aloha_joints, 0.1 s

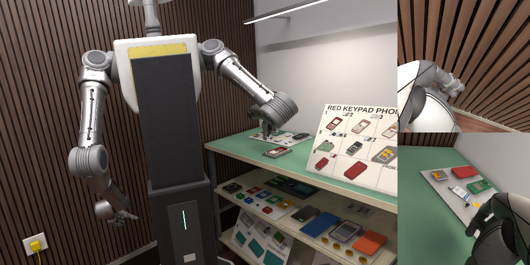R joints -52 27 16 132 16 -51 45, 198 -544 911, 9 10 -99, 74 -68 0, 28, tips 15 20 122, 16 82 123, 7 47 80, -11 44 71. L joints -41 12 -19 83 14 2 68, 168 250 623, 36 -67 -65, -63 -69 36, 104, tips 9 10 133, 25 -112 135, 6 -113 135, -11 -113 131. Torso joints 877. Base. Camera -1014 68 1319, 95 -18 -25, -22 -97 -11
[-0.719, 0.213, -0.338, 1.446, 0.252, 0.032, 1.180, 1.00, 0.009, 0.010, 0.133, 0.025, -0.112, 0.135, 0.006, -0.113, 0.135, -0.011, -0.113, 0.131, -0.905, 0.463, 0.282, 2.304, 0.285, -0.896, 0.790, 0.27, 0.015, 0.020, 0.122, 0.016, 0.082, 0.123, 0.007, 0.047, 0.080, -0.011, 0.044, 0.071, 0.877, 0.000, 0.000, 0.000]

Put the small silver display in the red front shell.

[-0.719, 0.212, -0.337, 1.446, 0.252, 0.031, 1.180, 1.00, 0.009, 0.010, 0.133, 0.025, -0.112, 0.135, 0.006, -0.113, 0.135, -0.011, -0.113, 0.131, -0.860, 0.620, 0.260, 2.249, 0.417, -0.835, 0.709, 0.28, 0.014, 0.020, 0.122, 0.016, 0.083, 0.123, 0.007, 0.047, 0.080, -0.011, 0.044, 0.071, 0.877, 0.000, 0.000, 0.000]
